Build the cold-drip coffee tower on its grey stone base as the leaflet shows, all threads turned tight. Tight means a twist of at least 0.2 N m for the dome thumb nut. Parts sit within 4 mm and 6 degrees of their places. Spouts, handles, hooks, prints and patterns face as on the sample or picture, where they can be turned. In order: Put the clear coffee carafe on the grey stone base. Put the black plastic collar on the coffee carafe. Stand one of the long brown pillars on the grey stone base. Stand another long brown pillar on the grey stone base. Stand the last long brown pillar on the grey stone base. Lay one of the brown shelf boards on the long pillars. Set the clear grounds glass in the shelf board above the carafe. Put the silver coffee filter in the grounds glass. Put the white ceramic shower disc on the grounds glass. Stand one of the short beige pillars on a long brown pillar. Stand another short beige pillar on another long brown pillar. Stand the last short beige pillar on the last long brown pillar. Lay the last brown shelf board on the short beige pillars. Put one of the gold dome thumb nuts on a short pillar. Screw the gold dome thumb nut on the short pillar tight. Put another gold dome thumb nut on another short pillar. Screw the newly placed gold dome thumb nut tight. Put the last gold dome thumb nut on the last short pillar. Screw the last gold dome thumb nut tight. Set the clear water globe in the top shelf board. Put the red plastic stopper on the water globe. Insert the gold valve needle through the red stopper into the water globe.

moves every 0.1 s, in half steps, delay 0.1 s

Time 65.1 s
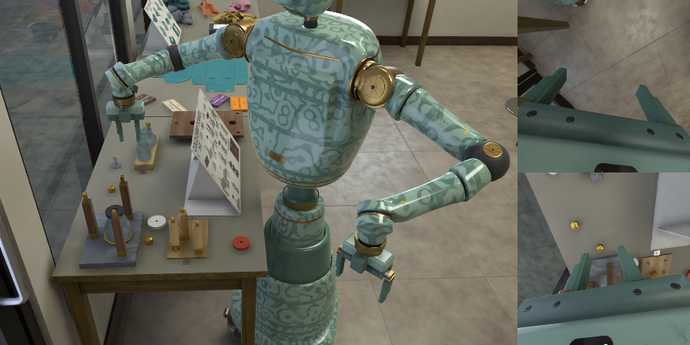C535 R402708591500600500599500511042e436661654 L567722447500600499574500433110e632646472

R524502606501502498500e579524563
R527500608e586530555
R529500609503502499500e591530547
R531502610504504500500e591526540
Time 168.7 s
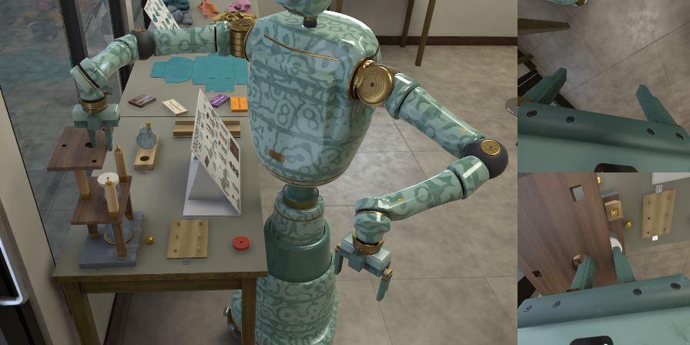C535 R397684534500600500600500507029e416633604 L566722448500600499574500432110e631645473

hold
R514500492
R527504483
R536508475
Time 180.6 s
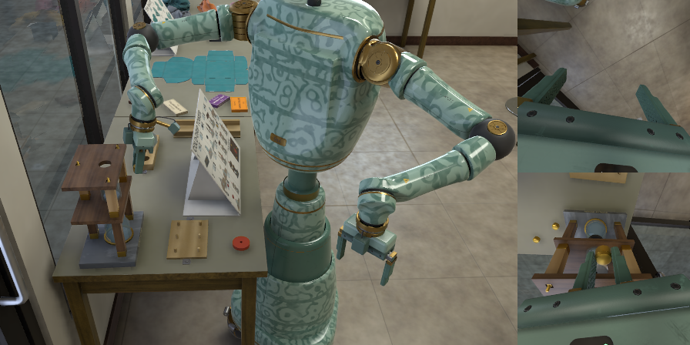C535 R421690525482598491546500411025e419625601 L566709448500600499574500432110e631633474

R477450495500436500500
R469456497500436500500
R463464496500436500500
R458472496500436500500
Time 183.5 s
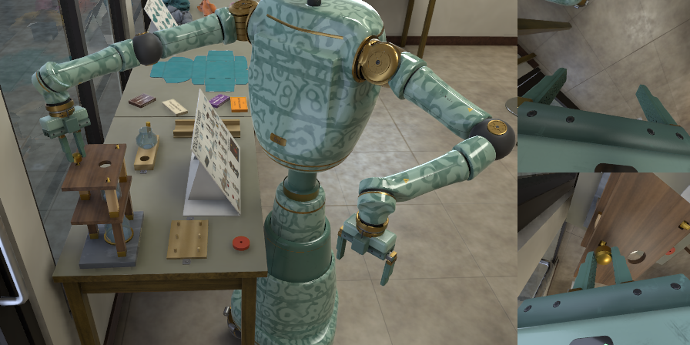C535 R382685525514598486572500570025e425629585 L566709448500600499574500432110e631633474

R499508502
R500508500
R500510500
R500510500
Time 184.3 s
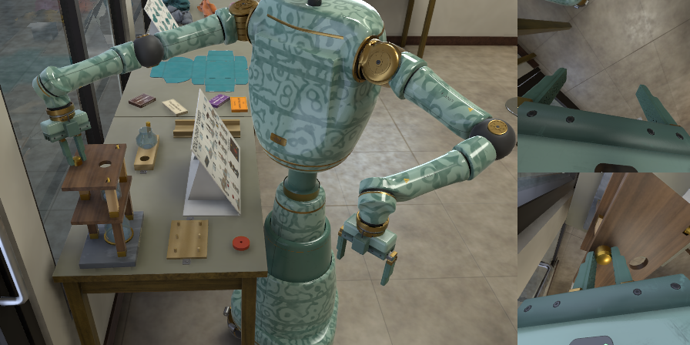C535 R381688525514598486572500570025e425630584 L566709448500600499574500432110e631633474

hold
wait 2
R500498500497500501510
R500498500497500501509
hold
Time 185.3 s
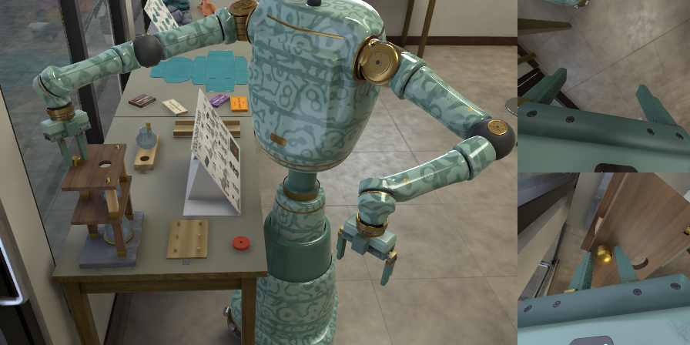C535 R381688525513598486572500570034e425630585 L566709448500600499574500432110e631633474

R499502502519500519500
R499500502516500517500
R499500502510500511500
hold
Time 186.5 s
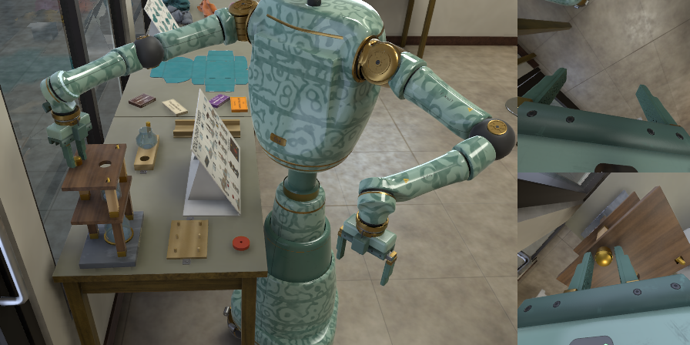C535 R381688526500600499527501596034e426631583 L566709448500600499574500432110e631633474

R500500500499406502500
R501498503500406500500
R501498503500406500500
R500500500499408502500e498498503
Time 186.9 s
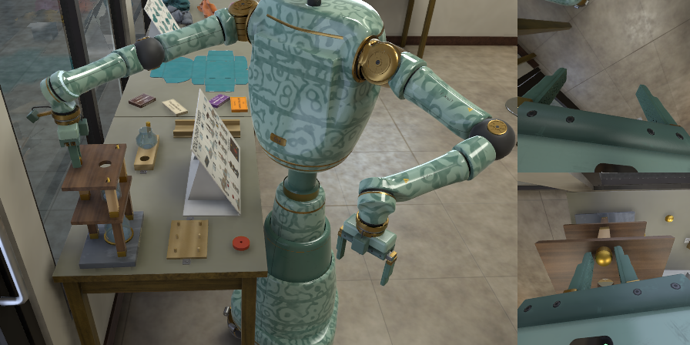C535 R381688526500600499458501591034e426632583 L566709448500600499574500432110e631633474

R500500500499408502500
R500498500499408502500
R502500501500406500500
R500500500500412500500
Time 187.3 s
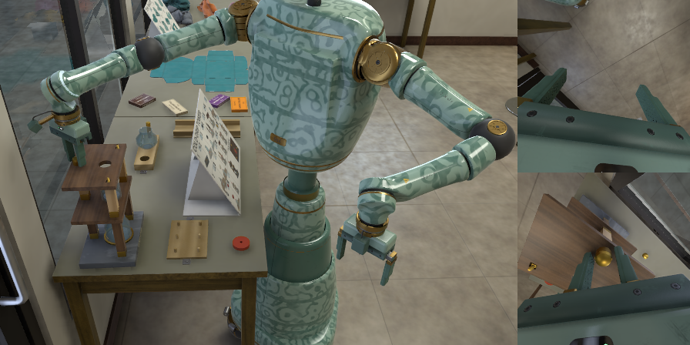C535 R381688526500600499409500542034e426632583 L566709448500600499574500432110e631633474

R500498500500446500500
hold
hold
R499500502499500502500
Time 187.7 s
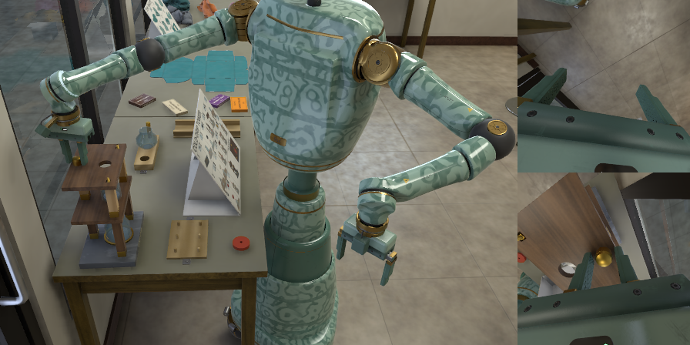C535 R381688526500600499402500519034e426632582 L566709448500600499574500432110e631633474

hold
hold
R502498501500500500466
hold
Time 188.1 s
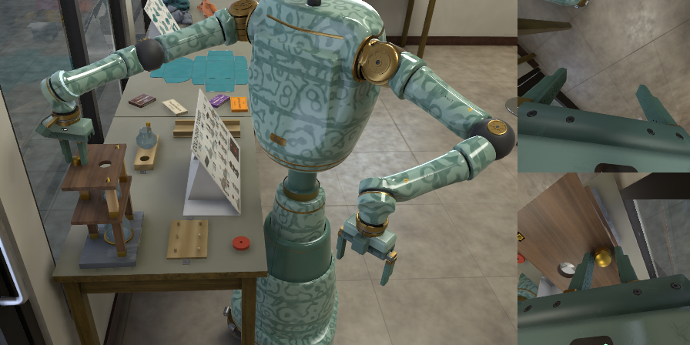C535 R381689526500600499402500519034e426632583 L566709448500600499574500432110e631633474

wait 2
R500500500
R500504500
R500508500500508500500
R500510500501546498500
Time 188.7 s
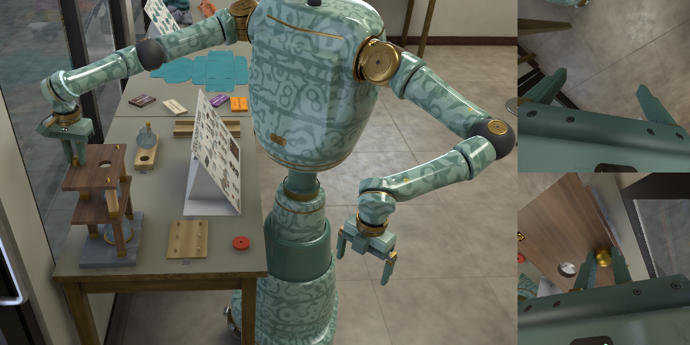C535 R381688526499600499402500520024e426632583 L567709448500600499574500432110e631633474

R500510500501586498500
R500510500501606498500
R502510501499610497500e497498505
R502510501499612497500e497494505
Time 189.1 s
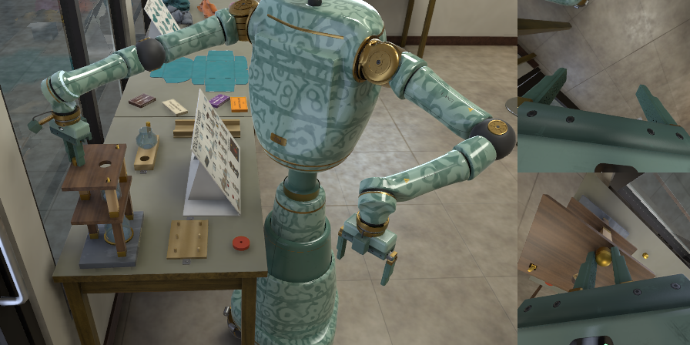C535 R381689526499600499432500574024e426632583 L567709448500600499574500432110e631633474

R500510500499612497500
R500510500499610497500
R502508501499610497500
R501508498499612497500
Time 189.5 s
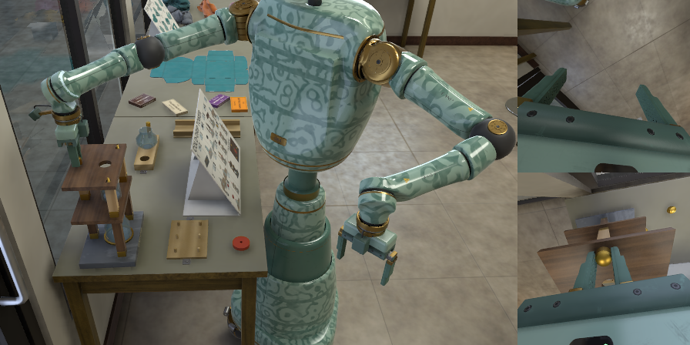C535 R381689526499600499497501600024e426631583 L567709449500600499574500432110e631633474

R501508498499612497500
R501508498499612497500
R500508500498610499500
R500508500498610499500e496496507
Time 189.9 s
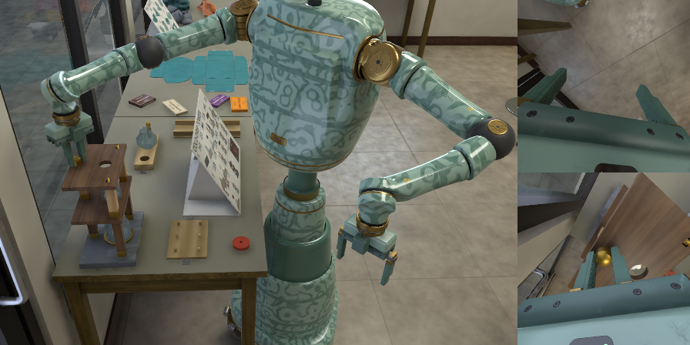C535 R381689526500600500572500569024e426630582 L567709449500600499574500432110e631633474

R500508500498612499500e495494504
R500508500498612499500
R501508498499610497500
R500508500499610497500
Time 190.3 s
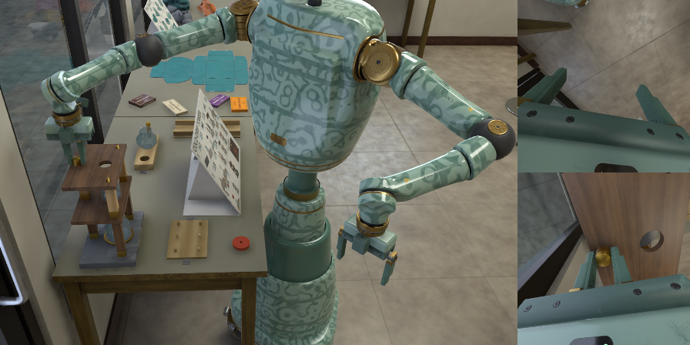C535 R381689526499600499600501494024e425629583 L567709448500600499574500432110e631633474

R500508500499610497500
R502508501499612497500
R503508499499612497500
R503508499499610497500
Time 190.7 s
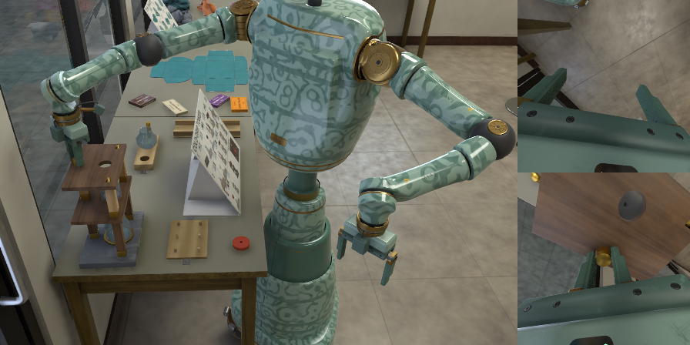C535 R381689526499600499564500423024e425629583 L567709448500600499574500432110e631633474

R501508498499610497500e502492501
R501508498498610499500
R501508498498612499500
R501508498497612498500
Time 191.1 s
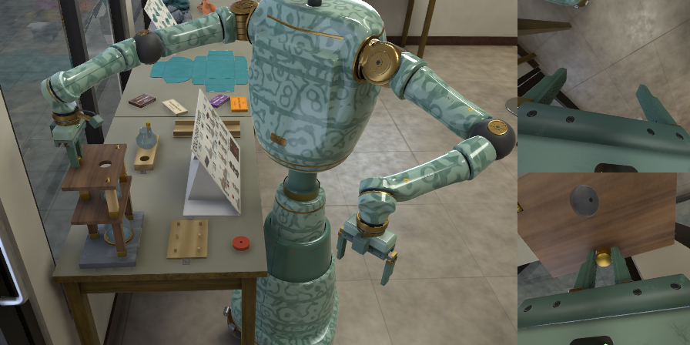C535 R381689526499600500488500401024e425627583 L567709449500600499574500432110e631633474

R501508498497612498500
R501508498498610499500
R501506498498604499500
R501504498498566499500
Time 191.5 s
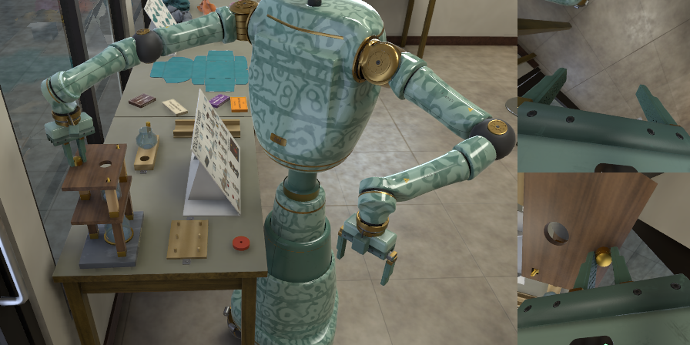C535 R381689526499600500413499450024e425626583 L567709448500600499574500432110e631633474

R500500500
R500498500
hold
hold
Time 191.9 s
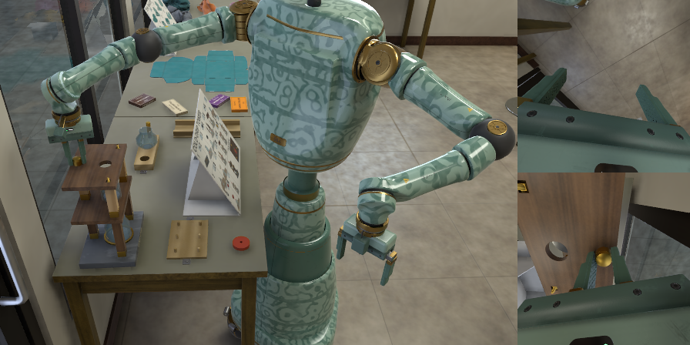C535 R381689526499600500406499467024e425626584 L566709448500600499574500432110e631633474

R501498498498494499510
R501498498498480499500
R500500500500444500500
R499500502499410502500e499498502
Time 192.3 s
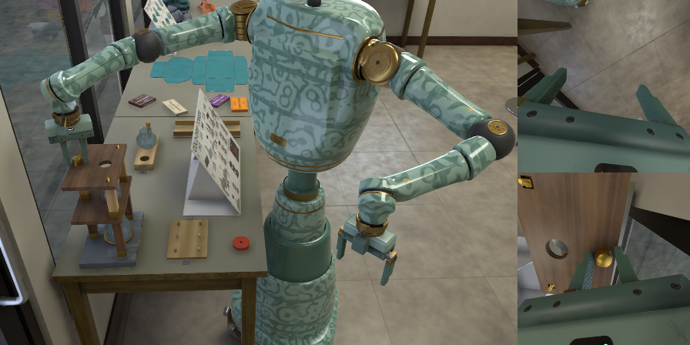C535 R381689525500600499410499456034e425626583 L566709448500600499574500433110e631633474

R501500503499396502500
R501498503500394500500
R500500500500392500500
R500500500499390502500
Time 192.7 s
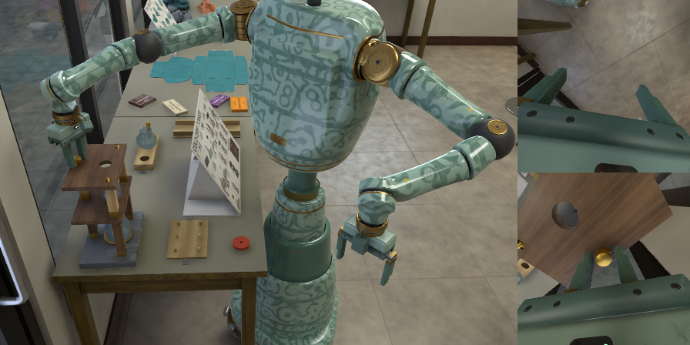C535 R381689526500600499477499403034e425627583 L566709448500600499574500432110e631633474

R500500500501392503500
R501498503501392503500
R502498501500392500500
R500500500500392500500
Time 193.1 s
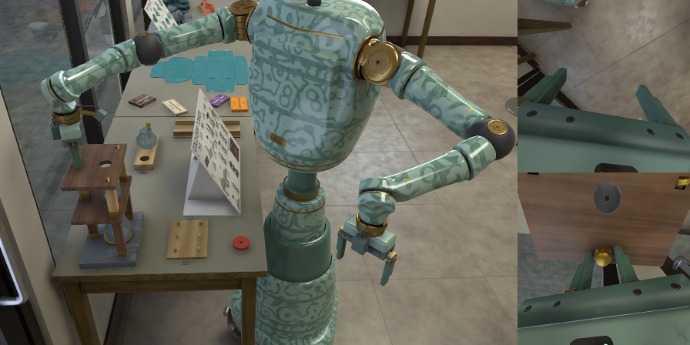C535 R381688526500600499555499416034e425629584 L566709448500600499574500432110e631633474

R500500500500392500500e502498497
R500500500501392503500
R500498500499392502500
R502500501500392500500
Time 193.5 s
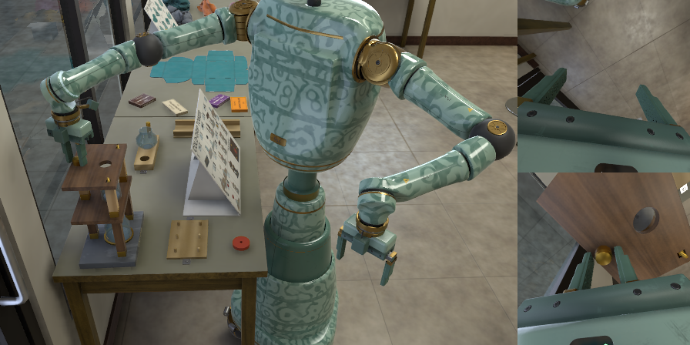C535 R381689525500600499596500473034e425629583 L566709448500600499574500432110e631633474

R501500503499394502500
R500500500499394502500
R500498500501392503500
R502498501501392503500
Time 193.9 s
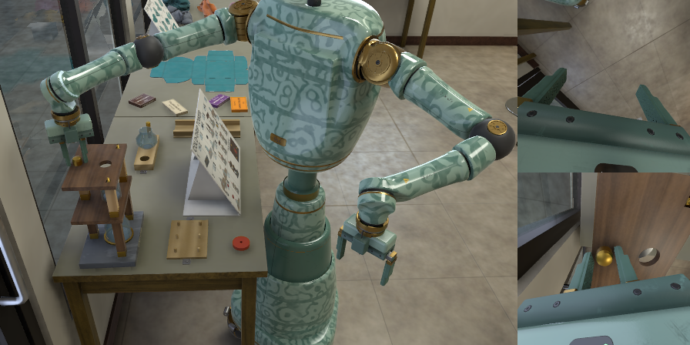C535 R381689526500600499581501559034e426631583 L566709448500600499574500432110e631633474

R502500501500392500500
R500500500500392500500e502498497
R500500500499392502500
R499498502499392502500
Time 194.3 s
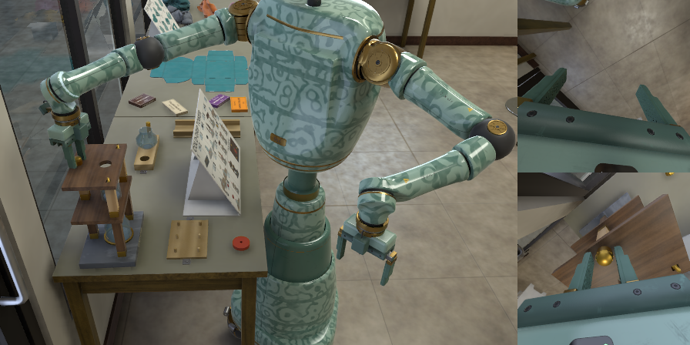C535 R381689526500600499522501597034e426631583 L566709448500600499574500432110e631633474

R499498502499392502500
R500500500499392502500
R502500501501392503500
R502500501502392501500
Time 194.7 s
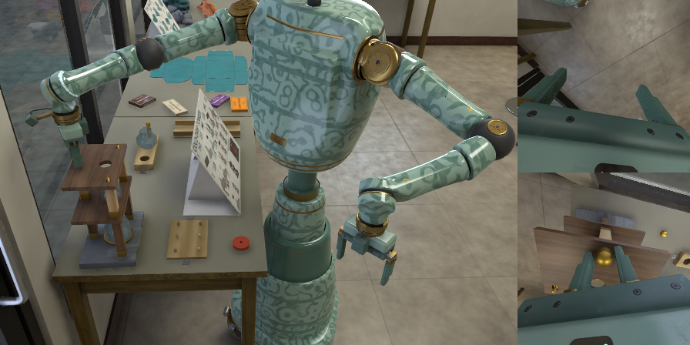C535 R381689526500600499436501577034e426632583 L566709448500600499574500432110e631633474

R499498502500392500500e501496498
R500498500500400500500
R499498502499438502500
R502500501500478500500
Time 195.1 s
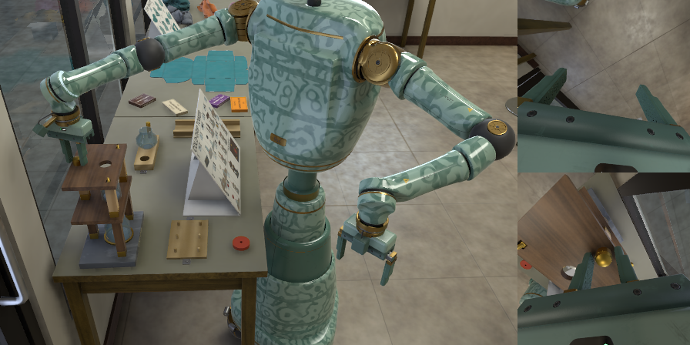C535 R381689526500600499402500521034e426632583 L566709448500600499574500432110e631633474

hold
hold
R500500500500500500466
hold
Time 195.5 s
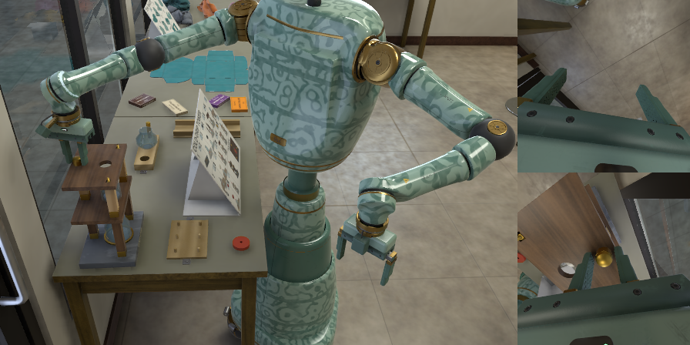C535 R381689526500600499402500519034e426632583 L566709448500600499574500432110e631633474

hold
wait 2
R500504500
R500508500499508502500
R500510500500546500500
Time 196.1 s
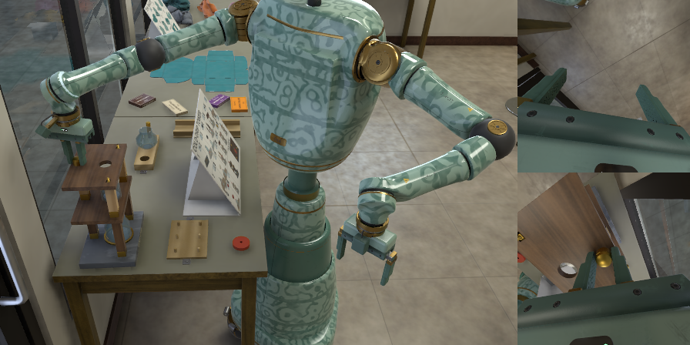C535 R381689526500600499402500521025e426632582 L567709448500600499574500432110e631633474

R499510502498586499500
R500510500499606497500
R500510500499610497500
R502508501501612498500
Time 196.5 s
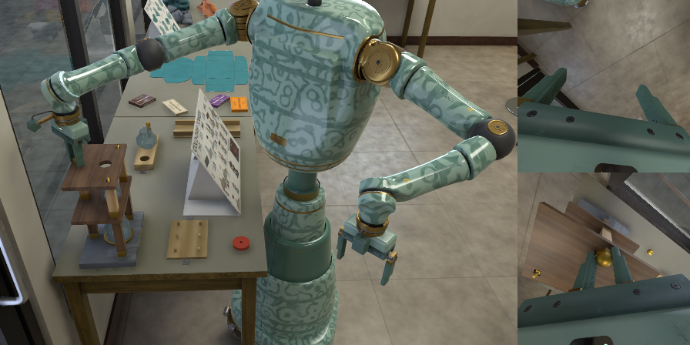C535 R381689526499600499440500580025e426632583 L567709449500600499574500432110e631633474

R502508501501612498500e499496502
R502508501499610497500e498496503
R503508499499610497500e500498500
R501508498499610497500e501496498
